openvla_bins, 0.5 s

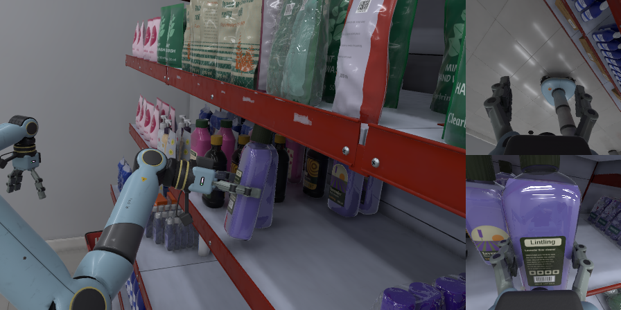R 46 77 876, 96 21 21, 19 9 -98, 85. L -677 132 1311, -7 96 26, 92 16 -35, 104. Camera 1546, 7 -96 -26

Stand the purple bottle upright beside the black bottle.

106 120 192 170 87 97 185 128 128 128 128 128 128 255
